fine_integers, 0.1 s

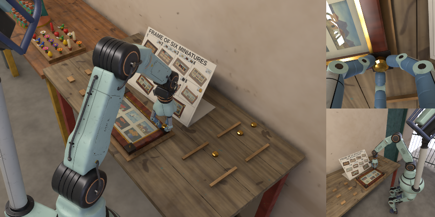R 441 -62 56, 0 1 -100, 34 -94 -1, 21, tips 0 -18 147, 16 9 146, -16 9 146. Base. Camera -453 -441 1075, 67 29 -69, 41 -91 1
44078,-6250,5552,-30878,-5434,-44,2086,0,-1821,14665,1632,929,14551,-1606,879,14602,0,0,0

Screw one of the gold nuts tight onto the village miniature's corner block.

44107,-6346,5567,-31253,2607,-68,591,0,-1081,14354,671,569,14095,-762,366,14222,-2,0,0
